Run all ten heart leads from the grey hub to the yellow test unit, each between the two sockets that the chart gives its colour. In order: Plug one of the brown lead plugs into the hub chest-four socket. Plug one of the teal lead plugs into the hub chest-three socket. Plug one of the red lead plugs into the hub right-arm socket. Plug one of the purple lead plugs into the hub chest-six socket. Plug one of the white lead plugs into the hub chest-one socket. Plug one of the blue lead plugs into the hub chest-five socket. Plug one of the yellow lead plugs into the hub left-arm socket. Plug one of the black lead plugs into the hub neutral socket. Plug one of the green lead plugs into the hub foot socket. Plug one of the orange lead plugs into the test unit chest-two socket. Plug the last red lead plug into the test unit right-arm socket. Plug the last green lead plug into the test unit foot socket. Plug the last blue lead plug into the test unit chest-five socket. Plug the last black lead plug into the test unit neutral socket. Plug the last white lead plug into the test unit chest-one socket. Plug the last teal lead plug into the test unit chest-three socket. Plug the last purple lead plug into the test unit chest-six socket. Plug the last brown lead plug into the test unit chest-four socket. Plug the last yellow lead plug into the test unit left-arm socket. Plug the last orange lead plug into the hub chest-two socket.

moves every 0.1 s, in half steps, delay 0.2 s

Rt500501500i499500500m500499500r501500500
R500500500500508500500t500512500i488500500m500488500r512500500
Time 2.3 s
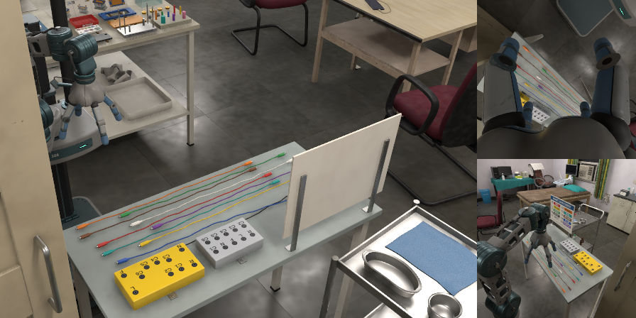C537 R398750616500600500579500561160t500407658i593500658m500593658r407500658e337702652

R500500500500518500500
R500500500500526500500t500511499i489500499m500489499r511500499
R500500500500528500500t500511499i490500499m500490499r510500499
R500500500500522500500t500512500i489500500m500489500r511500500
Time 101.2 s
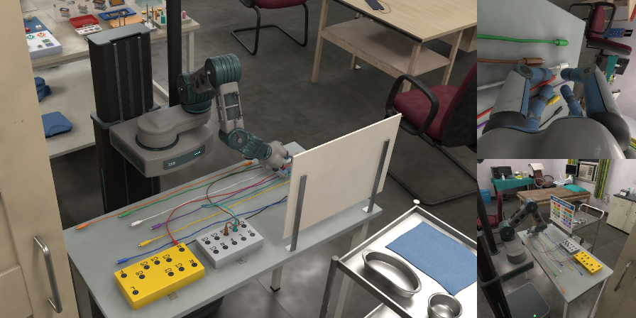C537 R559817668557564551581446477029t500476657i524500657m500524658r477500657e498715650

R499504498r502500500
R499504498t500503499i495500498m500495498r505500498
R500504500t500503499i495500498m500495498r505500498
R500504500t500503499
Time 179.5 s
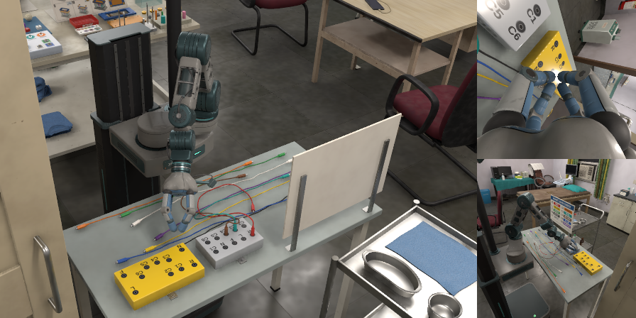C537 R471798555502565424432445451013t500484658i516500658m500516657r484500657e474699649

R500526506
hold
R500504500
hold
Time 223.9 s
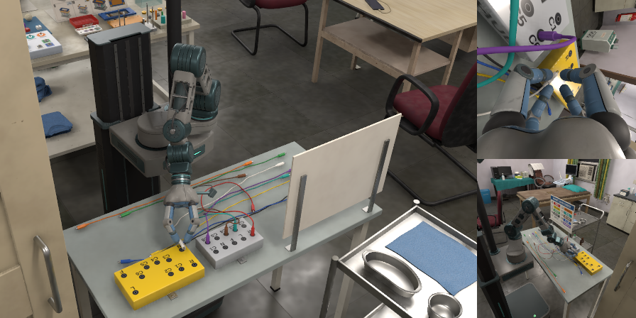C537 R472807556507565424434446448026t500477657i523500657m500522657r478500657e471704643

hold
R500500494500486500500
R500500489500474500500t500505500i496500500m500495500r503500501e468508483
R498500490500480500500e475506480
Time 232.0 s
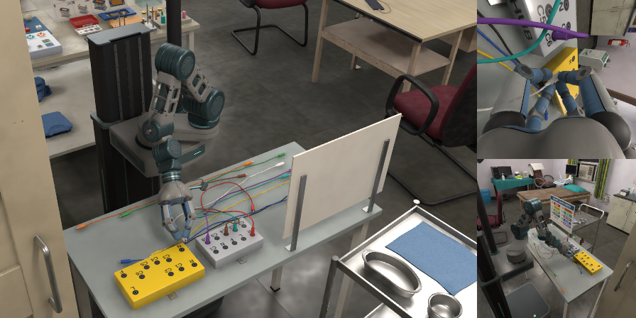C537 R471806560522564427444446436012t500477657i515500656m500509657r487500657e462702638

Rt500509496m500487492
hold
R501496497503500501500t500511495i487500493m500483490r519501489
R503480497512500504500t500518490i477500484m500473480r529501480
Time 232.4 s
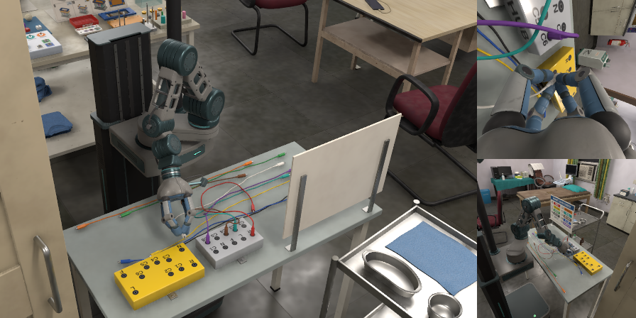C537 R471804560522564427444446436009t500479657i512500655m500507656r487500657e463701640

R509464495525500510500t500522488i472500480m500468475r534501475
R519454493537500513500
R527452487546500514500i472500480r533501476
R535456484551502517500r533501476
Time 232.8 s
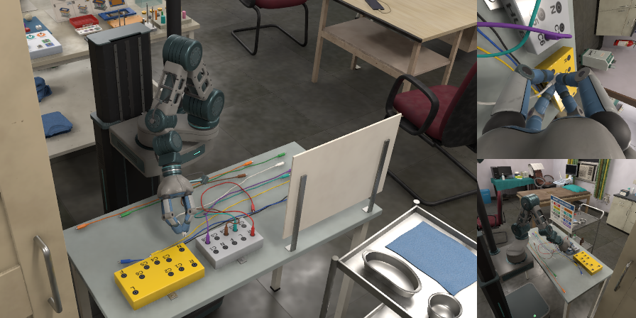C537 R472800560520571432446450432007t500480656i511500654m500506656r488500657e469697643

R542464482552502518500r533501475
R548476479552502518500r533501475
R552488478551502521500r533501475
R553500475549502522500r533502475
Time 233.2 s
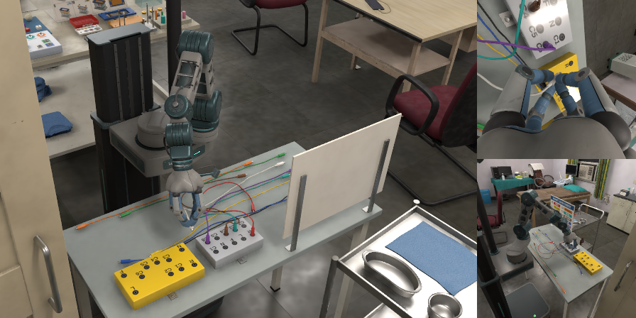C537 R478792558511591461450471418007t500480656i511500654m500506656r488500657e478694644

R555512475550502524500r533502475
R552530474549502526500r533502475
R548546475544502524500r533502475
R538556481530502516500r533502475
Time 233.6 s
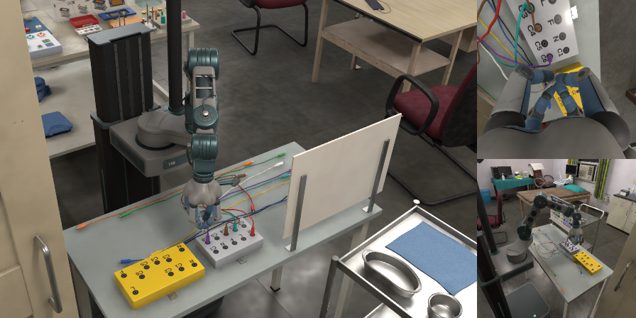C537 R488791554496600495452494413007t500480656i511500654m500506656r488500657e484701624

R525554486r533502475
R512536493r533502475
R505516496500498500500t499520489r533502475
Rt499520489r533503475
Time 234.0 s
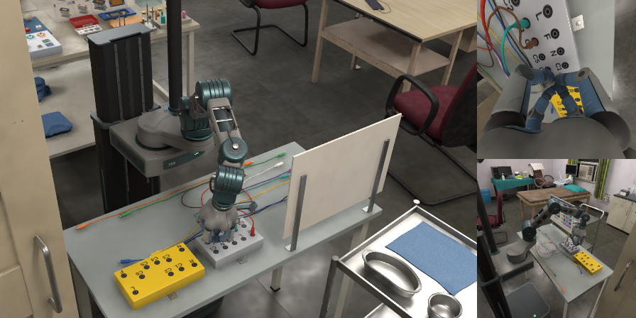C537 R496801550484597518450508414007t500480656i511500654m500506656r488500657e492713604

Rt499520489r533503475
Rt499520489r533503475
Rt499520489r534503475
Rt499520489r534503474
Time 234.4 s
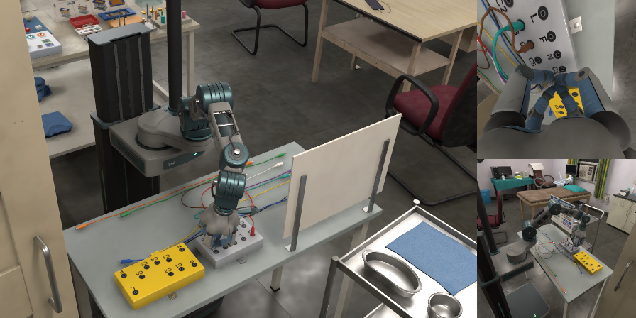C537 R496803549484597518451508413007t500480656i511500654m500506656r488500657e493714603

Rt499520489r534503474
Rt499520489r534503474
R500504500t499516492i477500485m500473480r529504479
R502514499t499514494i481500488m500477484r525504483
R501520497t499512495i484500490m500480486r522504485
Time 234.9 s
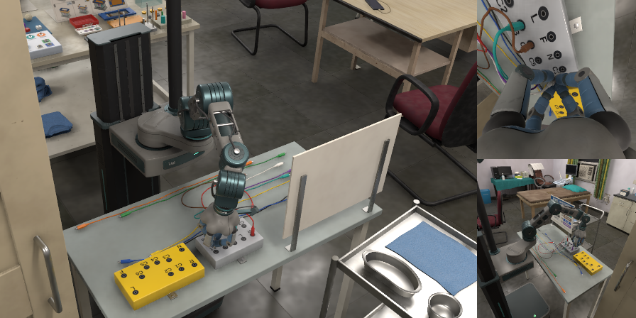C537 R496803549484597517451508413007t500480656i511500654m500506656r488500657e493714603

R501518497t499510496i486500492m500482488r521505487
R501512497t499509496i487500493m500483489r519505488
R503508492t499509496i488500493m500484490r518505489
R505508490t499508497i489500494m500485491r518505490
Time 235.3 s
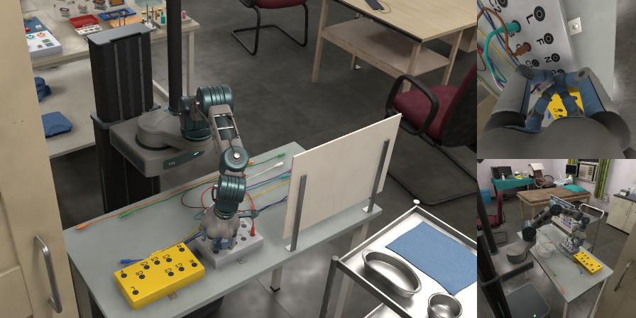C537 R497807549484597517451508413008t500480657i511500654m500507656r488500657e493716602

R506508487t499507497m500486491r517505490
R505506492t499507497i490500494r517505490
R505506492t499508497i490500495m500486492r515500492
Rt499508497
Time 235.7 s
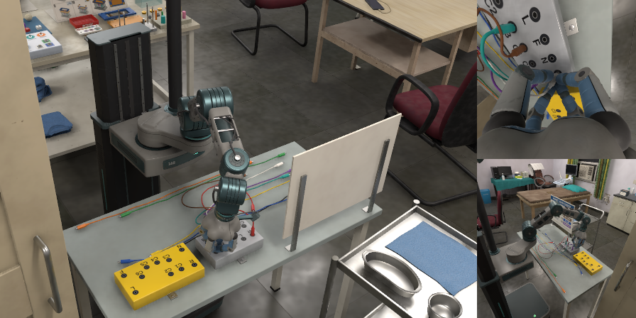C537 R497807547484597518451508413008t500480657i512500655m500507656r488500657e493717601

Rt499508497i490500495m500487492r515500491
R501504497t499508497i492500496r513500493
Rt499508497i491500495r514500492
Rt499507497r515500491
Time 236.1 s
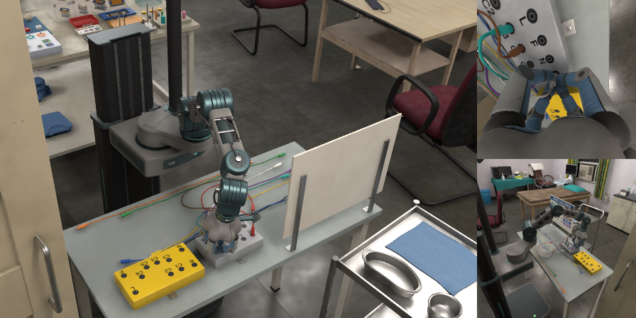C537 R498807547484597518451508413007t500480657i511500655m500506656r489500656e493718600

Rt499507497r514500492
Rt499507497i492500496r513500493
R500506500t499510496i488500493m500483490r517500490
R498514501t499519490i475500483m500472479r529500479e502508506
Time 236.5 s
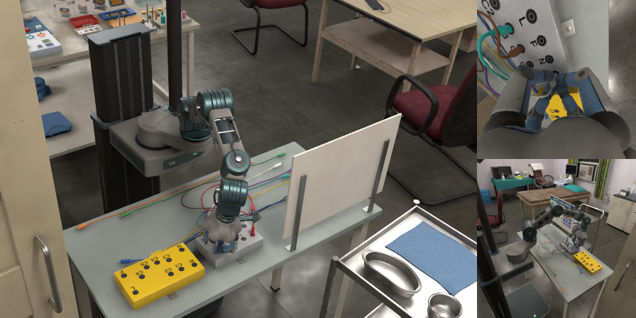C537 R498807547484597518451508413007t500480657i511500655m500506656r489500656e493718600

R495522504t499525485i467500474m500464469r537500470
R497526503t499524485m500464468r537500469
R499528503t499524485
R498522501t499524486
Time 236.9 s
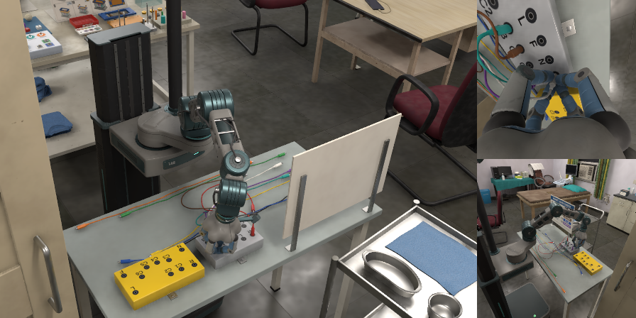C537 R498809547485597517451507413005t500481656i510500654m500505655r490500656e494719600

Rt500525484i468500474r536500470
hold
hold
R500510500t500513493i482500489m500480486r521500487
R500502500t500499500i501500500m500500499r500500499
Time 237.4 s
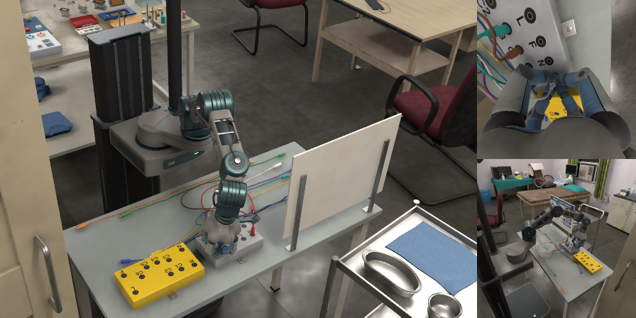C537 R498809547485597517451507413005t500481655i510500654m500506656r489500656e494719600

R500498500t500498500i502500500m500502500r498500500
R501494502i502500500m500501500r499500500
R499482503497500499500t500498500i503500500m500502500r498500500
R498470501494500496500t500493500i508500501m500510500r491500500
